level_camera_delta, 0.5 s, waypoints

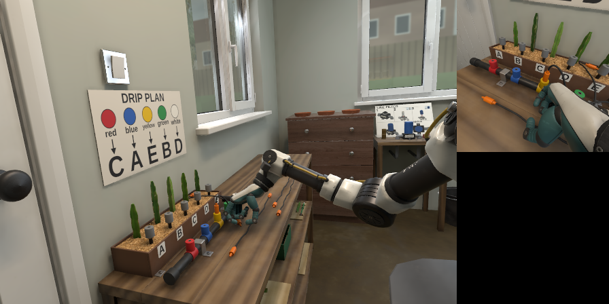R 10 384 794, -12 88 -47, -97 0 25, 14, tips 17 26 107, 17 67 108, 6 43 74, -10 40 66, -21 39 60. Base. Camera 409, -1 18 98, 100 8 0

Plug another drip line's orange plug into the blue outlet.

R471498394500507500501t500500500i499501500m500500500l500500500 B500500500
